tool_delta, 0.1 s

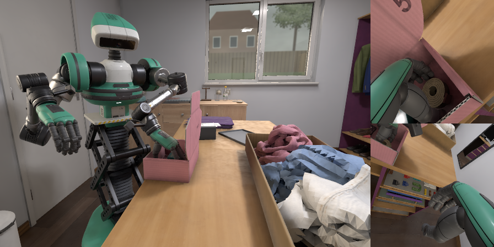R -352 193 570, 1 100 -2, 88 -2 -47, 36, tips 14 21 124, 21 72 125, 4 73 125, -12 73 122, -27 75 109. L -68 307 676, 2 100 0, -93 1 37, 72, tips 15 -3 124, 21 -90 125, 4 -91 126, -12 -90 122, -27 -92 108. Base. Camera 1131, 0 21 98, 100 1 0

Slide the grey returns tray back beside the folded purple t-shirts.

R500500500500500500501t500500500i500501500m500501500r500501500l500500500 L499501494500500500501t500501500i500500500m500500500r500500500l500502501 B500500500
